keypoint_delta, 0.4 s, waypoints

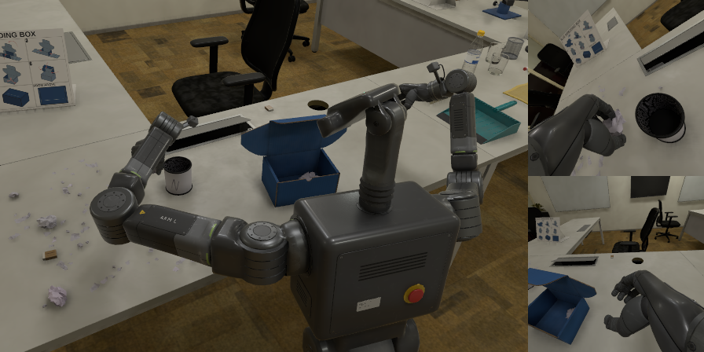R 433 702 1259, -62 76 -19, -29 0 96, 37, tips 15 21 124, 21 73 125, 4 72 125, -12 73 122, -28 75 109. L -281 847 1104, 0 100 0, 71 0 -71, 14, tips 15 -30 125, 21 -58 125, 4 -59 126, -12 -53 121, -27 -55 109. Base. Camera 963, 3 61 79, 100 -6 0

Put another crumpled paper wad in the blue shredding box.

R500500500498500504501500495t500500500i500500500m500500500r500500500l500500500 L526471498494501504501500499t500498500i500501500m500502500r500501500l500501500 B500500500
